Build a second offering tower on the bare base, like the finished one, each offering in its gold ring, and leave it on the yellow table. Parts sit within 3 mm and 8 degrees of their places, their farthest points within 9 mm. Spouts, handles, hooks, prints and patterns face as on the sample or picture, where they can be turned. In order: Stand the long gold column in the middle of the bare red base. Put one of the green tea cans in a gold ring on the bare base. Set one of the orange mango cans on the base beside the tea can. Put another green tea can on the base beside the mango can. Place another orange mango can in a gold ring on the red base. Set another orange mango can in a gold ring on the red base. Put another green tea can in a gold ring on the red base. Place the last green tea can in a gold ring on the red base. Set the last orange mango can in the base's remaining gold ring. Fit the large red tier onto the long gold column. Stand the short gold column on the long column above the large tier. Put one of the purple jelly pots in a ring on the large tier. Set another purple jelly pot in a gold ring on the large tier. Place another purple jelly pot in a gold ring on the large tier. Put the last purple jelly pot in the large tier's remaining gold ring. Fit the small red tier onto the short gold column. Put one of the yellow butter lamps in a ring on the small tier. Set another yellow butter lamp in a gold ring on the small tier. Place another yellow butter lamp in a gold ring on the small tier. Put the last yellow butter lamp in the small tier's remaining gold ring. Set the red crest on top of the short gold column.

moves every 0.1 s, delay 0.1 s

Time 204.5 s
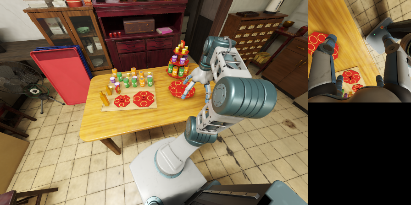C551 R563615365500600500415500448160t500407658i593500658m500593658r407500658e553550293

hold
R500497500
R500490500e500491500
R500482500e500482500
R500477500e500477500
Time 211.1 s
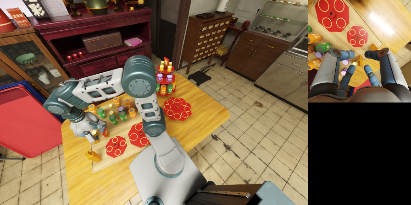C551 R421637304501600500410501457045t500468658i532500657m500532658r468500658e491550313

R472522460500501501500
R477524467
R483525475
R491521485
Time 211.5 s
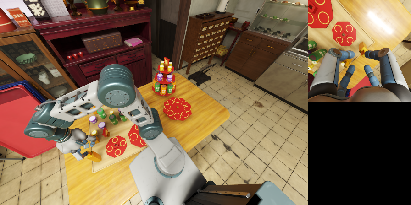C551 R410647289501600501409501458045t500468658i532500657m500532658r468500658e475552305

R497514493
R500507498
hold
R500500501
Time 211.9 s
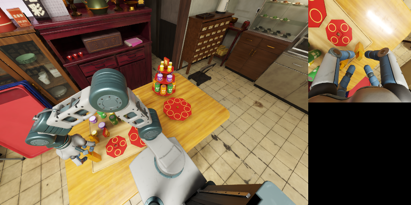C551 R408652286500600500409500458045t500468658i532500657m500532658r468500658e470554303

hold
hold
R502508501
R503516501
R502522500
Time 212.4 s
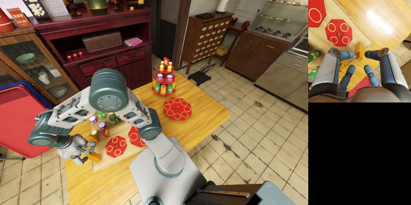C551 R409654286500600500409500457045t500468658i532500657m500532658r468500658e470554303

R501524500
R500524500
R500521500t500501500i499500500m500499500r501500500
R500517500
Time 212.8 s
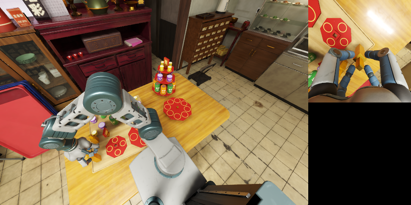C551 R409664286500600500409500457045t500468658i532500657m500532658r468500658e466556302

R501512500
hold
hold
hold
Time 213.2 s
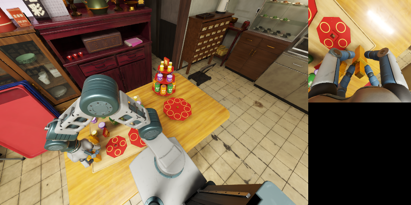C551 R409668286500600500409500457043t500469658i532500657m500531658r469500657e463558301

Rt500505500i495500500m500495500r505500500
hold
Rt500505500i495500500m500495500r505500500
Rt500505500i495500500m500495500r505500500
Rt500505500i495500500m500495500r505500500
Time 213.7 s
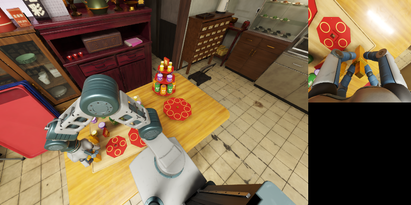C551 R409668286500600500409500457034t500474658i527500657m500527658r473500658e463558301

Rt500505500i495500500m500495500r505500500
Rt500501499i499500499m500498499r502500499
Rt500510495i486500493m500485493r515500493
R500501500t500519490i473500485m500472484r528500484
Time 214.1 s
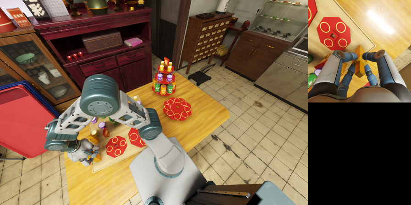C551 R409668286500600500409500457029t500477658i524500658m500524658r476500658e463557301

Rt500524486i465500477m500463476r536500476
Ri466500478m500464477r535500477
hold
Rr534500478
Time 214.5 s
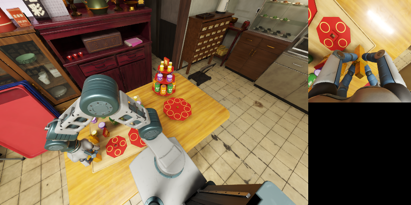C551 R409668286500600500409500457025t500479656i522500657m500523657r478500657e463558301

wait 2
R500496501
R502491502
R507483507500501500500
R514478514
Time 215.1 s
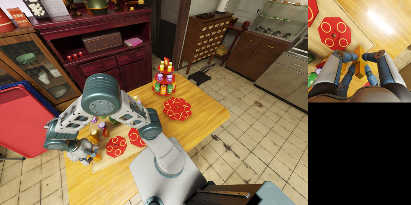C551 R410666287500600500409500458025t500479656i522500657m500523657r478500657e464557301

R524477523500502500500
R533479531500503499500
R538482536500506499500
R540486537500508500500
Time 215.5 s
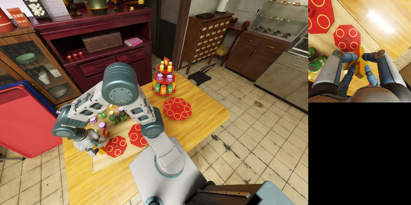C551 R420657297500600500408500461025t500479656i522500657m500523657r478500657e477552308

R541489537500510500500
R542491537500512499500
R542493537500514499500
R543494536500515500500
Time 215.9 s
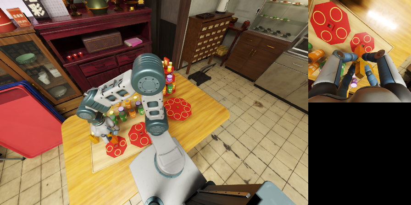C551 R438652313500600500403500476025t500479656i522500657m500523657r478500657e497549315

R543495535500515500500
R543495535500515499500
R544496535500515499500e540500505
R545497534500515500500e539500504
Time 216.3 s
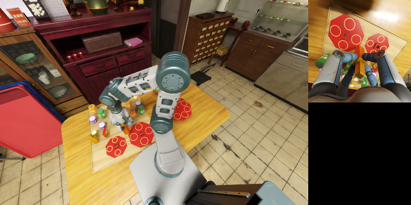C551 R456650328499600500400499498025t500479656i522500657m500523657r478500657e516549317

R546497533500515500500e537500499
R544497533501515499500
R545497533501515499500
R547498533500515500500
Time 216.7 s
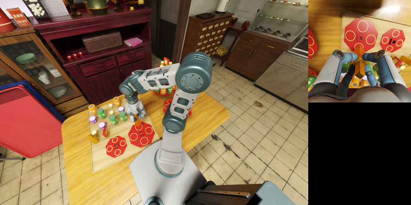C551 R474649342499600500402499520025t500479656i522500657m500523657r478500657e531549317

R547498531500515500500
R546497531501515500500t500522488m500464477e519499492
R546498530501515499500
R548498530501515499500
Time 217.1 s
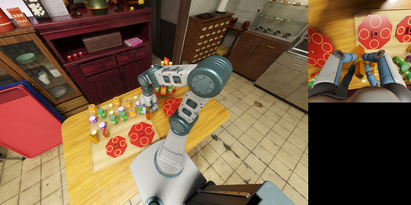C551 R494648356499600500409499541025t500479656i522500657m500523657r478500657e541549313

R547499530501515500500
R547499529500515500500
R549500528500515500500
R548501528501515499500
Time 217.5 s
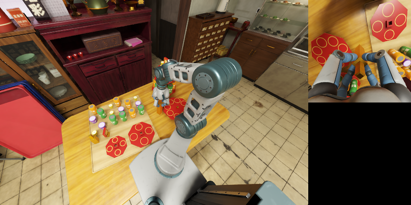C551 R514648368499600500420499560025t500479656i522500657m500523657r478500657e545549311

R548501528501514499500
R549502527501512499500
R550504526501510500500
R548506525501507500500
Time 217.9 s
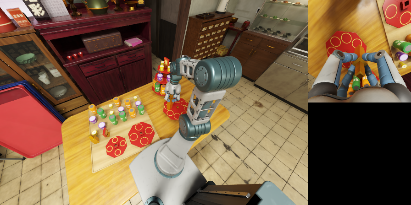C551 R535649380499600501433499574025t500479656i522500657m500523657r478500657e547549316

R542509521501505499500
R534512517500503499500
R522512511
R511511506
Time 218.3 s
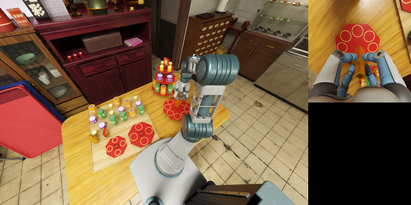C551 R551653388499600501438499578025t500479656i522500657m500523657r478500657e551551324

R503506502
R500502500
hold
hold
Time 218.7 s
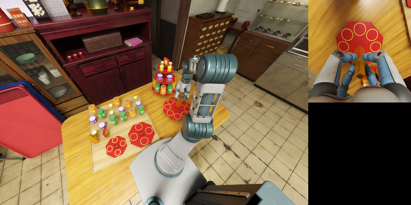C551 R553655389499600501437499578025t500479656i522500657m500523657r478500657e551552327

R500503500501501500500
R500507500
R500507500500501500500
R500505500
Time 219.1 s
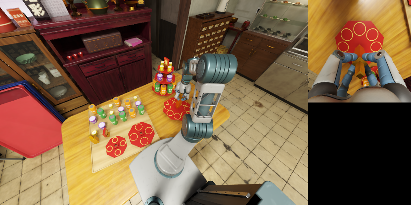C551 R553657389500600502438498579025t500479656i522500657m500523657r478500657e551552327

R500504500
R500504500
R500503500t500521489i467501479m500464476
hold
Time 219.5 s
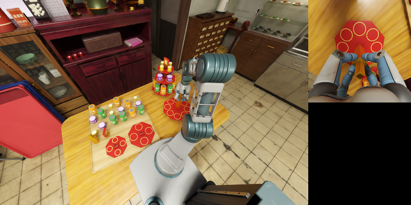C551 R553659389500600502439498579025t500479656i522500656m500523657r478500657e551553329

hold
R500504500
R500508500
R500510500
R500510500i467501479r535501477
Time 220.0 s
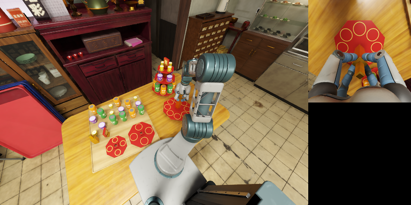C551 R553660389500600502439498579025t500479656i522500656m500523657r478500657e552553330

R500511500
R500510499
R500508499
R500506500
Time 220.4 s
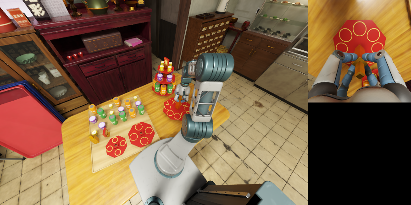C551 R553663389499600502439498579025t500479656i522500656m500523657r478500657e552554331

R500503500t500523487i466500479m500465478r534500478
R500500500
hold
hold
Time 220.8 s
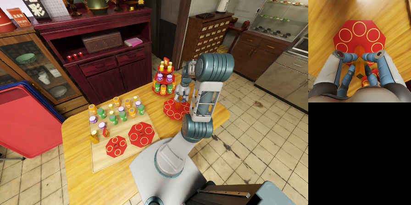C551 R553662389500600502439498579025t500479656i522500656m500523657r478500657e551553331

Rt500517491i474500485m500473484r527500484
Rt500506498i491500496m500490496r510500496
Rt500499500i501500500m500501500r499500500
Rt500497500i503500500m500503500r497500500
Rt500495500i505500500m500505500r495500500
Rt500492500i507500500m500507500r493500500
hold
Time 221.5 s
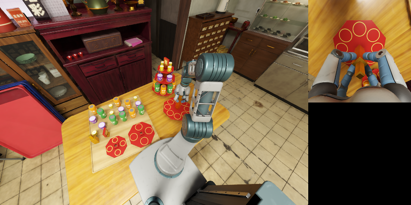C551 R553663389500600502439498579037t500472657i528500657m500528657r472500657e551553331

Rm500503500
hold
hold
R500495500
R500490500t500500501
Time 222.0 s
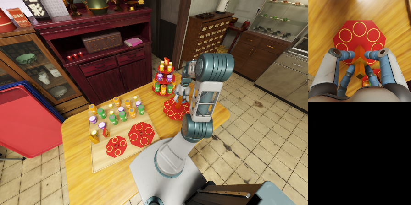C551 R553663389500600502439498579044t500468657i531500657m500531658r469500657e551553331

R500480500
R499470500e503496484
R498459500e502495480
R497454499500499500500t500494500i506500501m500506500r494500500
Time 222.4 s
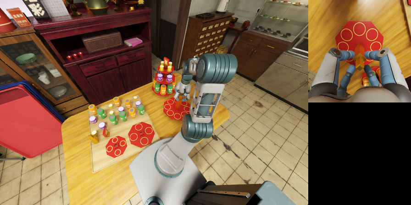C551 R553655389500600502438498579044t500468658i531500657m500531658r469500657e552552326

R487461499499497500500t500489500i511500501m500511500r489500500
R475473497499495500500
R461488496499493500500
R451500494499492500500
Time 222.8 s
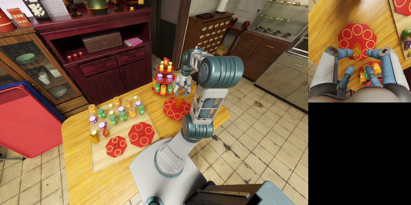C551 R547639388500600502435498576062t500459658i540500658m500540658r460500657e550550319

R446510494499490500500
R445515494500490500500
R446517494500490500500
R446518493499490501500
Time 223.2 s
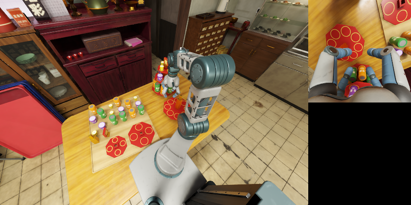C551 R526641386500600501426499567066t500457658i542500658m500542658r458500657e543550320

R446518493499490501500
R447518494500490500500
R447520494500489500500
R447522494500489500500
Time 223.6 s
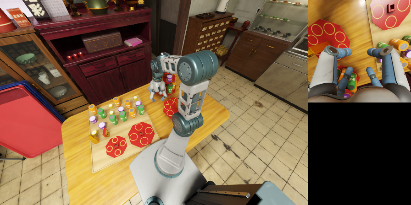C551 R503649383500600500417500556066t500457658i542500658m500542658r458500657e534550326

R449524494500491500500
R452526494500492501500
R459527495500494501500e471511518
R470527496500496501500
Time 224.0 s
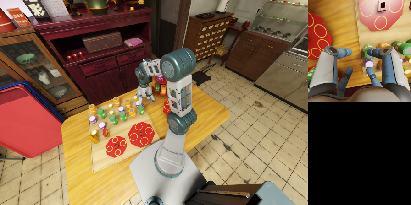C551 R482659380501600500410501544066t500457658i542500658m500542658r458500657e520553335

R483522498
R492516499
R498508500
hold
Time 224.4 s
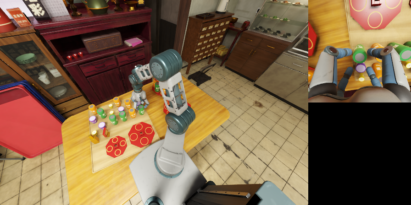C551 R473669379500600500408500540066t500457658i542500658m500542658r458500657e512557340

hold
hold
R500505500
R500511500
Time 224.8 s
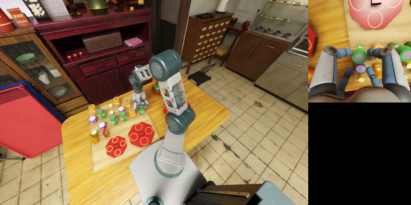C551 R473669379500600500409500540066t500457658i542500658m500542658r458500657e511557340

R500514500
R500514500t500502500i498500500m500499500r501500500
R501511500t500505499i493500498m500494499r506500499
R500508500t500501500i498500500m500499500r501500500
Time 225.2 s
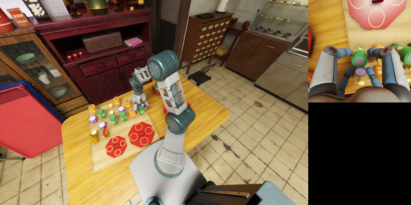C551 R473674379500600500409500540066t500458658i542500658m500542658r458500657e509559342

R500504500t500500499
Rt500499500i502500500m500501500r499500500
R500500500
Rt500504500i495500500m500495500r504500500
Ri495500500
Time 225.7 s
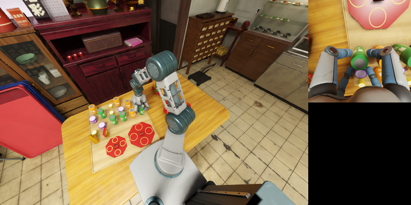C551 R473677379500600500409500540062t500459657i540500657m500540657r460500657e508560343

Rt500505500r504500500
Rt500504500i495500500m500495500r504500500
Rt500504500i495500500m500495500r504500500
Rt500504500i495500500m500495500r504500500
